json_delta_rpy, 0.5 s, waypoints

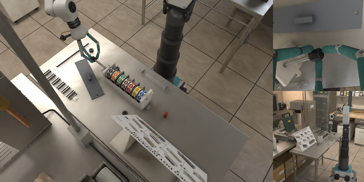R 337 -316 81, 8 36 -93, -94 -28 -19, 21, tips 0 -18 200, 12 7 198, -16 10 199. Base. Camera 842 220 998, -43 -23 -88, -49 87 1

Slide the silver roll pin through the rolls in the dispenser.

{"arm": {"position": {"x": 3.7, "y": 26.2, "z": 0.2}, "rotation": {"roll": 0.1, "pitch": 0.1, "yaw": -0.6}, "thumb": {"thumb_x": 0.0, "thumb_y": 1.9, "thumb_z": -1.0}, "index": {"index_x": 3.1, "index_y": 2.3, "index_z": 1.0}, "middle": {"middle_x": 1.8, "middle_y": -3.0, "middle_z": -0.9}}, "base": {"forward": 0.0, "left": 0.1, "turn_left": 0.0}}
